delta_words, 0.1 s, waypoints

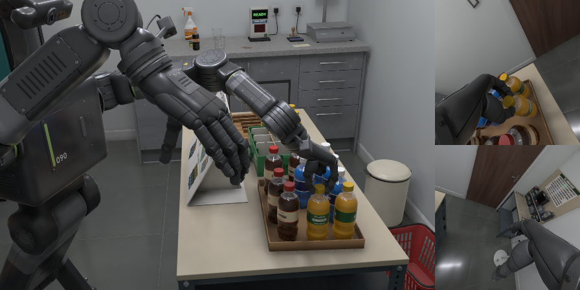R -32 273 521, 0 100 0, 92 0 -38, 96, tips 15 -12 123, 21 106 124, 4 106 125, -13 107 122, -28 104 102. L 238 565 915, 0 100 0, -97 0 -24, 20, tips 15 -28 124, 24 -64 126, 6 -64 125, -10 -40 60, -21 -41 54. Base. Camera 731, -2 43 90, 100 4 0

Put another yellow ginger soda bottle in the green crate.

R near 1 tipaway 0 L up 79 tipaway 0 close 15t502487496i499508498m500505498r500499496l500499497 B500499500
